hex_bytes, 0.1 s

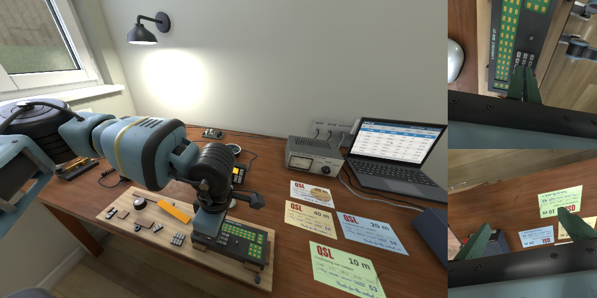R 381 244 55, 0 100 0, -95 0 31, 110. L -18 374 203, 0 100 1, -33 1 -94, 4. Base. Camera 437, 0 53 85, 100 0 0

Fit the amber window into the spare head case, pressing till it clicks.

800800800800800800000800800800800800800EFA800800800
